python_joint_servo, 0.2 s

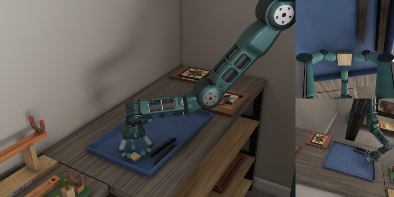R joints -39 33 54 -40 -82 -96, 502 249 26, 0 0 -100, -75 66 0, 48, tips 0 -32 136, 28 16 137, -28 16 137. Torso joints 789. Base. Camera -191 1090 791, 53 -73 -43, -82 -57 -5
arm.servo_j([-0.675, 0.570, 0.951, -0.692, -1.425, -1.669])
arm.gripper.move(0.048)
arm.move_thumb(0.000, -0.032, 0.136)
arm.move_index(0.028, 0.016, 0.137)
arm.move_middle(-0.028, 0.016, 0.137)
torso.move(0.789)
base.move(0.000, 0.000, 0.000)

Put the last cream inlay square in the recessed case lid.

arm.servo_j([-0.675, 0.579, 0.890, -0.698, -1.384, -1.634])
arm.move_thumb(0.000, -0.033, 0.137)
arm.move_index(0.028, 0.017, 0.137)
arm.move_middle(-0.028, 0.017, 0.137)
